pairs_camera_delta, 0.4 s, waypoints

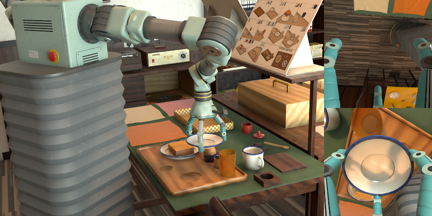R 148 112 1544, 6 95 30, -97 13 -21, 121, tips 0 -71 148, 60 32 147, -59 32 148. L -389 -372 1996, 6 95 30, 79 13 -60, 142, tips 0 82 147, 71 -41 147, -71 -41 147. Base. Camera 702, -6 -95 -30

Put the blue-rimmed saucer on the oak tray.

R: position x=-46 y=+27 z=-38 rotation rx=+0.2 ry=+3.3 rz=+1.0 grip=-15 thumb thumb_x=+0 thumb_y=+11 thumb_z=+2 index index_x=-16 index_y=-10 index_z=+2 middle middle_x=+16 middle_y=-9 middle_z=+2 | L: position x=+0 y=+0 z=+0 rotation rx=+0.0 ry=+0.0 rz=+0.0 | base forward=+0 left=+0 turn_left=+0.0
